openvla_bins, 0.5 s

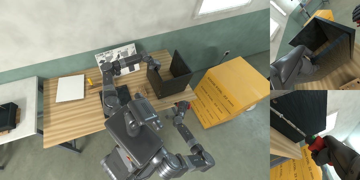R 431 125 1242, 60 -9 80, -1 -99 -10, 0, tips 17 38 120, 20 49 120, 5 43 119, -12 46 119, -28 62 109. L 184 -173 1272, 1 51 86, -97 22 -12, 8, tips 14 -30 124, 21 -54 125, 6 -53 125, -13 -52 121, -28 -51 109. Base. Camera 2033, -2 -51 -86

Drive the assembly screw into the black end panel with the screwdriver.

118 166 138 116 113 197 0 128 128 128 128 128 128 128 128 128 128 128 128 128 128 128 128 128 128 128 128 128 0 127 128 128 128 128 128 128 128 128 128 128 128 128 128 128 128 128 128
